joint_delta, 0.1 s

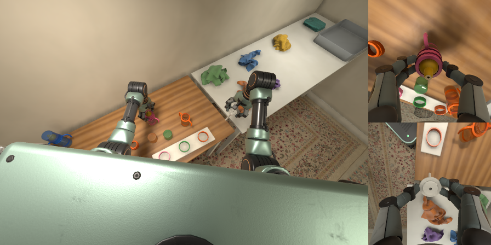R joints 17 -1 93 6 -110 -48, 501 -201 234, 0 13 -99, 64 76 10, 37, tips 0 -27 145, 12 27 147, -12 27 146. L joints 15 4 74 3 -90 154, 495 270 114, -1 1 -100, 91 -41 -1, 47, tips 0 32 145, 12 -32 146, -12 -32 146. Torso joints 931. Base. Camera 113 7 874, 42 5 -91, 12 -99 0

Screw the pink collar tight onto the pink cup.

R503499496499500500485t500513497i500490498m500490497 L496498495496512220486t500479495i500518496m500519496 B500500500
